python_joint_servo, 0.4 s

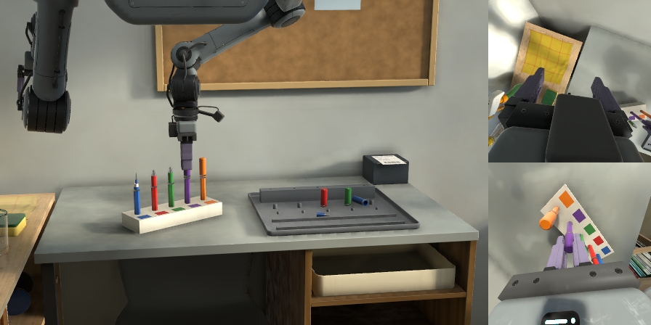R joints 70 9 -113 87 -62 -18 77, 374 -13 146, 0 1 -100, -100 -1 0, 17. L joints -2 8 9 122 4 -96 -2, 466 368 326, 40 19 -90, 17 -98 -12, 94. Torso joints 695. Base. Camera -1459 81 579, 96 -13 -23, -14 -99 0
right.servo_j([1.229, 0.149, -1.979, 1.517, -1.086, -0.312, 1.348])
right.gripper.move(0.017)
left.servo_j([-0.033, 0.140, 0.156, 2.133, 0.065, -1.683, -0.038])
left.gripper.move(0.094)
torso.move(0.695)
base.move(0.000, 0.000, 0.000)

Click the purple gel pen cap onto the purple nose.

right.servo_j([1.222, 0.147, -1.982, 1.507, -1.079, -0.314, 1.340])
right.gripper.move(0.000)
